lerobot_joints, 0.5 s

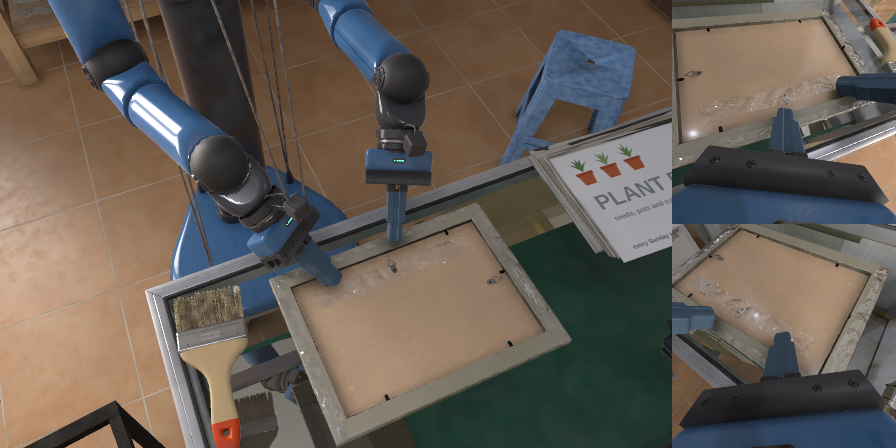R joints -17 8 97 17 -60 152, 599 0 28, 60 44 -67, 64 -76 8, 0. L joints -5 -1 109 17 -63 157, 570 117 34, 67 -32 -67, -43 -90 -1, 0. Torso joints 817. Camera 969 -145 772, -51 21 -84, 39 92 0
{"right_j1.pos": -16.9, "right_j2.pos": 8.4, "right_j3.pos": 96.8, "right_j4.pos": 16.5, "right_j5.pos": -59.8, "right_j6.pos": 152.2, "right_grip.pos": 0, "left_j1.pos": -4.5, "left_j2.pos": -0.8, "left_j3.pos": 108.9, "left_j4.pos": 17.3, "left_j5.pos": -63.0, "left_j6.pos": 157.1, "left_grip.pos": 0, "t1.pos": 817.2}

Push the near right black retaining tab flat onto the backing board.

{"right_j1.pos": -16.7, "right_j2.pos": 8.5, "right_j3.pos": 97.5, "right_j4.pos": 16.1, "right_j5.pos": -61.8, "right_j6.pos": 152.6, "right_grip.pos": 0, "left_j1.pos": -4.7, "left_j2.pos": -0.4, "left_j3.pos": 106.7, "left_j4.pos": 16.7, "left_j5.pos": -63.4, "left_j6.pos": 157.1, "left_grip.pos": 0, "t1.pos": 815.8}
